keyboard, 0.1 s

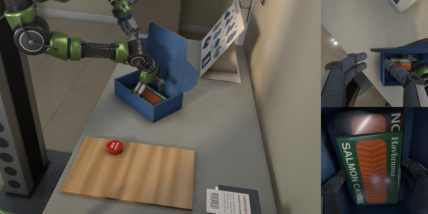R 1 736 1066, 0 100 0, -74 0 -67, 105, tips 0 -61 145, 12 61 146, -12 61 147. L -81 522 1226, 32 91 25, 61 0 -79, 32, tips 0 25 145, 12 -24 146, -12 -23 146. Base. Camera 757, 4 59 81, 100 -7 0

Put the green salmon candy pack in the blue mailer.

R> a3 w3 x14
